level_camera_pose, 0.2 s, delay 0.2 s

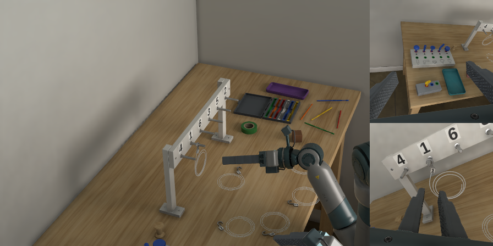R 82 1176 1547, -94 22 27, 34 56 76, 26. L 118 919 850, -56 57 60, 51 -33 79, 128. Camera 2155, -3 55 83, 100 5 0
R521794637406522527534556576026 L530730463444557560551467579128

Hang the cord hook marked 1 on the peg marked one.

done
